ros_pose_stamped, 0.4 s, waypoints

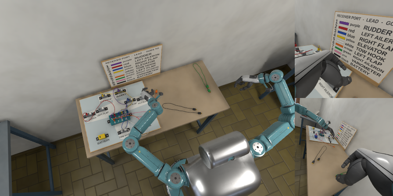R 474 -390 242, -4 31 -95, 75 64 18, 15, tips 15 26 124, 15 68 126, 7 44 74. L 706 169 156, 65 -49 -58, -60 -80 0, 14, tips 15 -26 124, 15 -68 126, 7 -43 74. Base. Camera 97 370 1356, 41 -12 -90, -33 -95 -2
right_pose: {position: {x: 0.4742, y: -0.3900, z: 0.2418}, orientation: {x: -0.403, y: -0.901, z: -0.136, w: 0.081}}
right_gripper: {position: 0.0146}
right_thumb: {thumb_x: 0.0153, thumb_y: 0.0262, thumb_z: 0.1242}
right_index: {index_x: 0.0155, index_y: 0.0678, index_z: 0.1256}
right_middle: {middle_x: 0.0065, middle_y: 0.0439, middle_z: 0.0742}
left_pose: {position: {x: 0.7063, y: 0.1691, z: 0.1559}, orientation: {x: 0.842, y: -0.281, z: 0.437, w: 0.145}}
left_gripper: {position: 0.0143}
left_thumb: {thumb_x: 0.0149, thumb_y: -0.0263, thumb_z: 0.1241}
left_index: {index_x: 0.0152, index_y: -0.0676, index_z: 0.1256}
left_middle: {middle_x: 0.0066, middle_y: -0.0434, middle_z: 0.0738}
base: {forward: 0.0000, left: 0.0000, turn_left: 0.000}

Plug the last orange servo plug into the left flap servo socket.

right_pose: {position: {x: 0.4744, y: -0.3890, z: 0.2421}, orientation: {x: -0.403, y: -0.901, z: -0.135, w: 0.081}}
right_gripper: {position: 0.0150}
right_thumb: {thumb_x: 0.0153, thumb_y: 0.0254, thumb_z: 0.1248}
right_index: {index_x: 0.0154, index_y: 0.0680, index_z: 0.1256}
right_middle: {middle_x: 0.0065, middle_y: 0.0438, middle_z: 0.0742}
left_pose: {position: {x: 0.7064, y: 0.1702, z: 0.1558}, orientation: {x: 0.842, y: -0.281, z: 0.437, w: 0.145}}
left_gripper: {position: 0.0144}
left_thumb: {thumb_x: 0.0149, thumb_y: -0.0261, thumb_z: 0.1249}
left_index: {index_x: 0.0151, index_y: -0.0678, index_z: 0.1256}
base: {forward: 0.0001, left: -0.0482, turn_left: -0.001}
